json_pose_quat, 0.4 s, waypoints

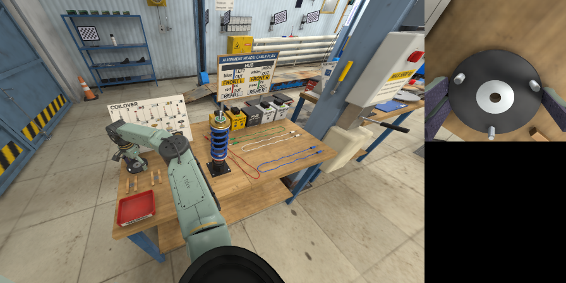R 601 574 7, 0 0 -100, -16 -99 0, 109. Base. Head 17 41. Camera 237 25 623, 72 22 -66, 30 -96 0
{"arm": {"position": [0.601, 0.574, 0.007], "rotation": [0.001, -0.997, 0.082, -0.002], "gripper": 0.109}, "base": [0.000, 0.000, 0.000], "head": [0.300, 0.714]}

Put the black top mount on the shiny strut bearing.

{"arm": {"position": [0.623, 0.507, 0.147], "rotation": [0.002, -0.996, 0.093, 0.001], "gripper": 0.096}, "head": [0.297, 0.714]}
